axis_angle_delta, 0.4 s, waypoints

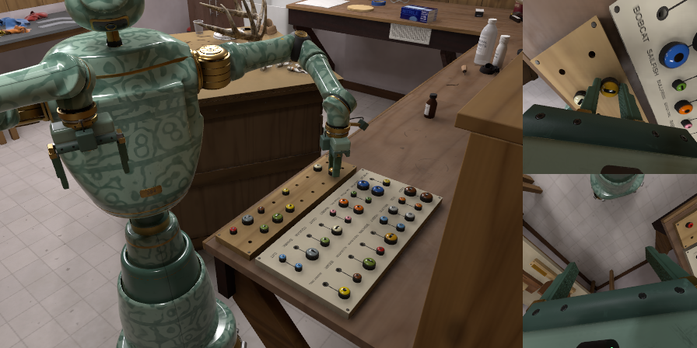R 324 -126 236, 0 0 -100, 0 100 0, 110. L 274 519 21, 0 -1 -100, 95 -31 1, 29. Base. Camera 1139 -138 699, -76 36 -54, 45 89 -3

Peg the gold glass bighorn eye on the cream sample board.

right position: 0.0 0.0 0.0
left position: 3.2 -0.8 3.5; rotation: 0.00 -0.01 -1.00 9.6; gripper: 0.0
base: 0.0 0.0 0.0
